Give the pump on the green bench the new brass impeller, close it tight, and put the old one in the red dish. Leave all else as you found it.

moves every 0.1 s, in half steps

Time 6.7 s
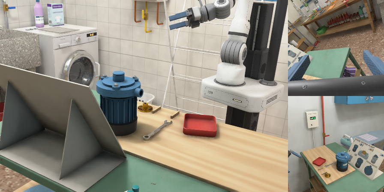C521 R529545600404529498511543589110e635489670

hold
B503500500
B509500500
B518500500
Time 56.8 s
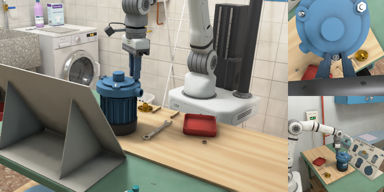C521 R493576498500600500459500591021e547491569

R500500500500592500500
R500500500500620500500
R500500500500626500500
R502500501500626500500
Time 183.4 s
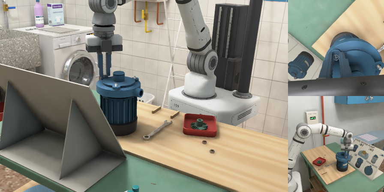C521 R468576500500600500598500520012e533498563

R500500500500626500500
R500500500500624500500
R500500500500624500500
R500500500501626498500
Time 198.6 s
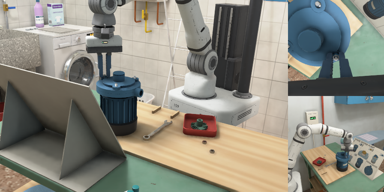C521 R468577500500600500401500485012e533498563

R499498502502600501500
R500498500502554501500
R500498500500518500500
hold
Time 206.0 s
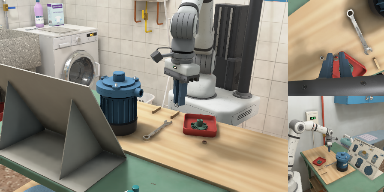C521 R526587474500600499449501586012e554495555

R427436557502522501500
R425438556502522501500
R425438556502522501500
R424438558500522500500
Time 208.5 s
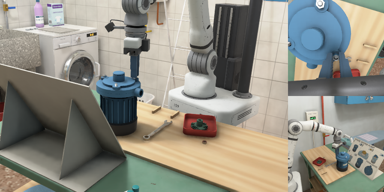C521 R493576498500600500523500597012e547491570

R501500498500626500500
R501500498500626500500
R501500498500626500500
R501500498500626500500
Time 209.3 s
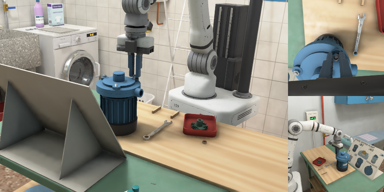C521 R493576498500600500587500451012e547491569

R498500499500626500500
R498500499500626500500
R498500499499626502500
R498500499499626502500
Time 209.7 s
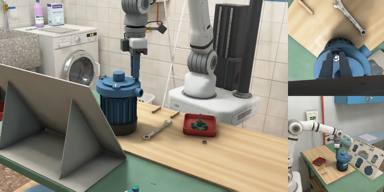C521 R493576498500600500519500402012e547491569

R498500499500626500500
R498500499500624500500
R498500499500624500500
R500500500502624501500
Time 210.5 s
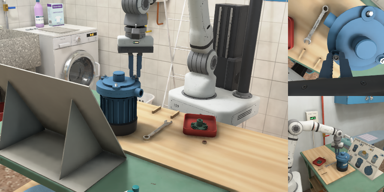C521 R493576498500600500400500499012e547491570

R500500500500576500500
hold
R500500500500506500500
hold
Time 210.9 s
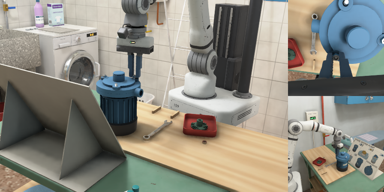C521 R493576498500600500405500532012e547491570

hold
R500500500500500500510
R500500500500500500509
hold
hold
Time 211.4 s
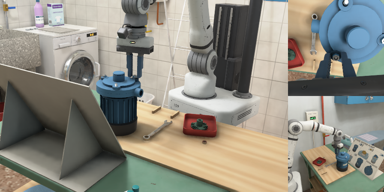C521 R493576498500600500405500532021e547491570

R500500500500474500500
R500498500500428500500
R502498501500390500500
R502498501500376500500
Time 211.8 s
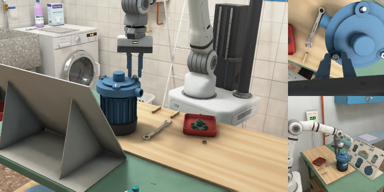C521 R493576498500600500400500491021e547491570

R502500501500376500500
R500500500500376500500
R500500500500374500500
R500498500498374499500
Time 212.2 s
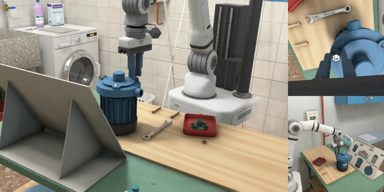C521 R493576498500600500434500425021e547491570

R500498500498374499500
R500500500500376500500
R500500500500376500500
R500500500500376500500
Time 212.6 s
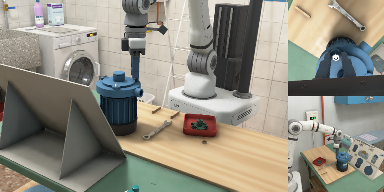C521 R494576498500600500526500403021e547491570

R499500502500374500500
R500500500500374500500
R500500500500374500500
R500500500500376500500
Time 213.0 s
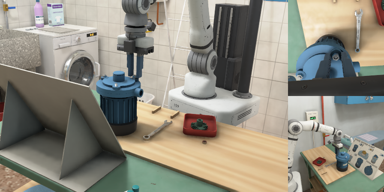C521 R493576498500600500591500458021e547491570

R500500500500376500500
R500498500500374500500
R500498500500374500500
R500500500500376500500
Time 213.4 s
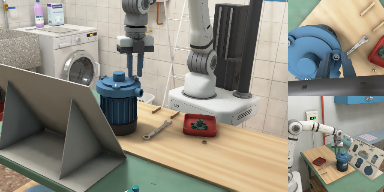C521 R493576498500600500594500533021e547491570

R502500501500376500500
R500500500500374500500
R500498500498374499500
R500500500498374499500
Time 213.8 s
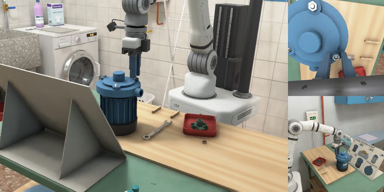C521 R493576498500600500525500597021e547491570

R500500500500402500500
R500500500500448500500
R500500500500484500500
hold
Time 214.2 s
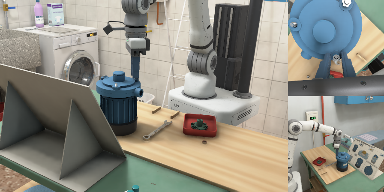C521 R493576498500600500481500598021e547491569

hold
R502498501500502500479
hold
R500500500500500500500
hold
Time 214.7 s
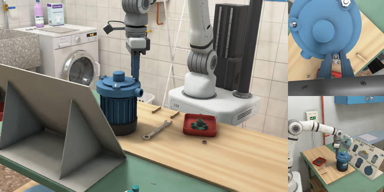C521 R494576498500600500481500598017e547491570

hold
hold
R500500500500508500500
R500500500500548500500
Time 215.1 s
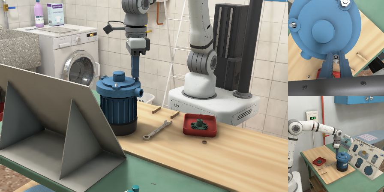C521 R494576498500600500485500599012e547491570

R500500500500594500500
R500500500500620500500
R500500500502624501500
R500500500502624501500
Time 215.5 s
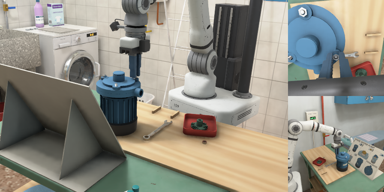C521 R493576498500600500553500585012e547491570

R500500500500624500500
R500500500500626500500
R500500500500626500500
R500500500500626500500
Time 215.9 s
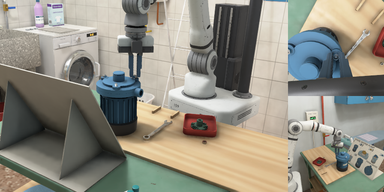C521 R493576498500600500599500514012e547491570

R500500500500624500500
R500500500501624498500
R502500501501624498500
R502500501500626500500
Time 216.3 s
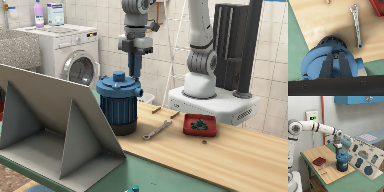C521 R493576498500600500567500426012e547491570

R502500501500626500500
R502500501500626500500
R502500501501626498500
R502500501500624500500
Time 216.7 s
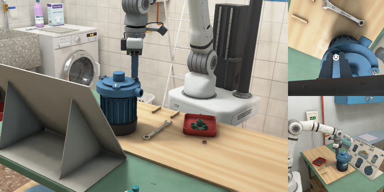C521 R493576498500600500486500401012e547491570

R503500499500624500500
R501500498500624500500
R501500498500626500500
R501500498500626500500
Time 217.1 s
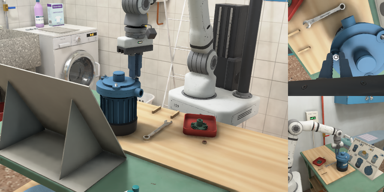C521 R493576498500600500415500447012e547491570

R501500498500626500500
R501500498500624500500
R501500498500616500500
R501500498500578500500
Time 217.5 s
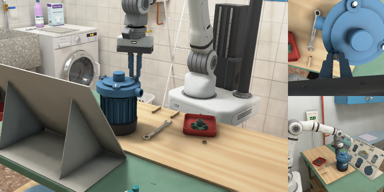C521 R493576498500600500402500518012e547491569

hold
hold
hold
R500500500500500500510
R500500500500500500509
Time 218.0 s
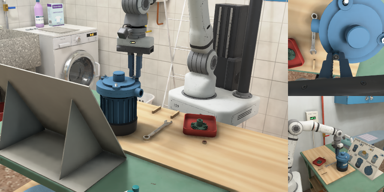C521 R493576498500600500405500533016e547491569

hold
R500500500
R500500500500474500500
R500500500498426499500
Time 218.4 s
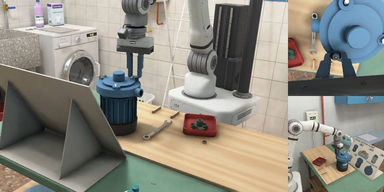C521 R493576498500600500404500527021e547491569

R500500500498390499500
R500500500500378500500
R500500500499376502500
R500498500500374500500
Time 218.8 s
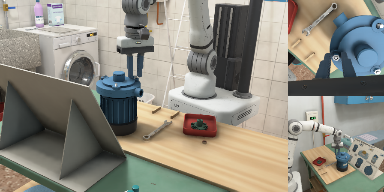C521 R493576498500600500413500450021e547491569

R500498500498374499500
R500500500500374500500
R500500500500376500500
R502500501500376500500
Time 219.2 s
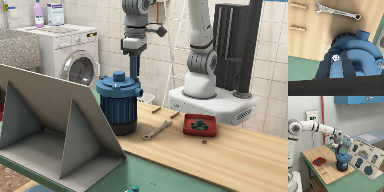C521 R493576498500600500483500401021e547491570

R500500500500374500500
R500500500500374500500
R500498500500374500500
R500500500500376500500
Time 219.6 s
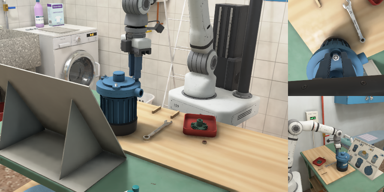C521 R493576498500600500565500424021e547491570

R500500500500376500500
R500500500500376500500
R500500500500374500500
R500500500500374500500
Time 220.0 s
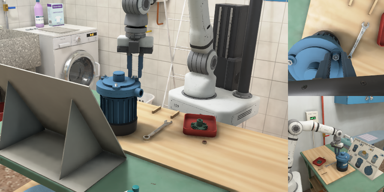C521 R493576498500600500600500500021e547491570

R500500500500374500500
R500498500500376500500
R500498500500376500500
R500500500500374500500
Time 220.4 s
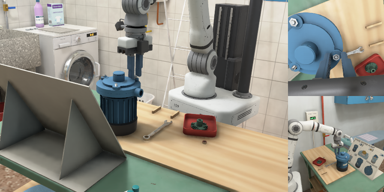C521 R493576498500600500564500577021e547491570

R502500501500374500500
R502500501500374500500
R500498500500402500500
R500500500500448500500
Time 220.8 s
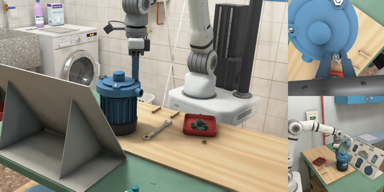C521 R494576498500600500487500599021e547491569

hold
hold
hold
R500500500500500500479
hold
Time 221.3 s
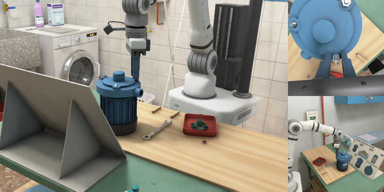C521 R494576498500600500481500598021e547491570

hold
hold
hold
hold
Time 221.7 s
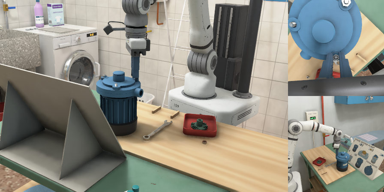C521 R493576498500600500481500598012e547491569

R500500500500526500500
R500500500500572500500
R500500500500610500500
R500500500500624500500
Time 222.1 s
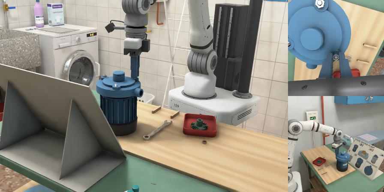C521 R493576498500600500533500594012e547491569

R500500500500624500500
R500500500500624500500
R500500500500626500500
R500500500500626500500
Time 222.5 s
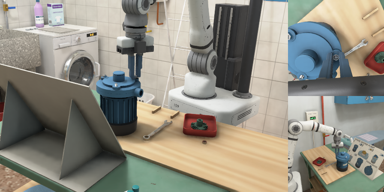C521 R493576498500600500594500535012e547491570

R500500500500624500500
R500500500500624500500
R500500500500626500500
R500500500501626498500
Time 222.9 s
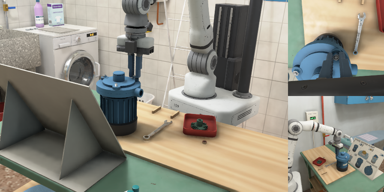C521 R493576498500600500587500451012e547491570

R502500501501626498500
R502500501500624500500
R502500501500624500500
R502500501500624500500
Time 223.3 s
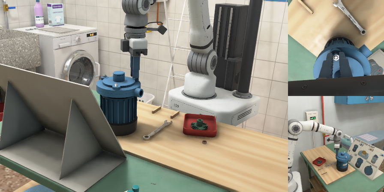C521 R493576498500600500519500402012e547491570

R502500501501626498500
R502500501501626498500
R503500499500626500500
R501500498500624500500
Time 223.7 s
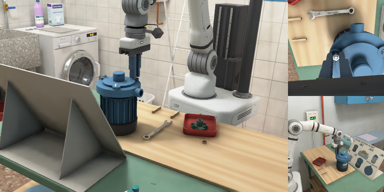C521 R493576498500600500437500423012e547491570

R501500498500624500500
R501500498500626500500
R501500498500626500500
R501500498500626500500
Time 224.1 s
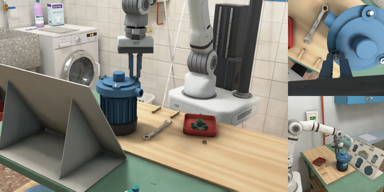C521 R493576498500600500400500499012e547491569

R501500498500598500500
R501498498500552500500
hold
hold
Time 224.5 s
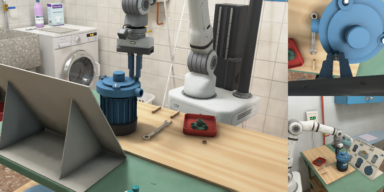C521 R493576498500600500405500533012e547491569

hold
R500498500500500500510
R500498500500500500509
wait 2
R500500500
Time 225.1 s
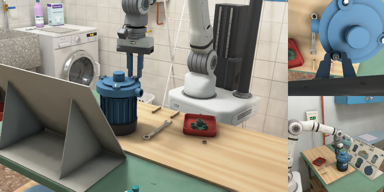C521 R493576498500600500405500533021e547491569

hold
R500500500500474500500
R500500500498428499500
R500500500498390499500
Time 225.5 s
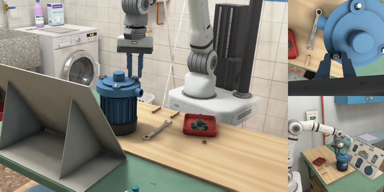C521 R493576498500600500400500502021e547491569

R500500500500376500500
R500500500500374500500
R500500500500374500500
R500500500498376499500
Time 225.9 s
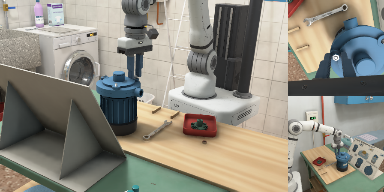C521 R493576498500600500435500424021e547491569

R500500500500376500500
R500500500500376500500
R500500500500374500500
R502498501498374499500
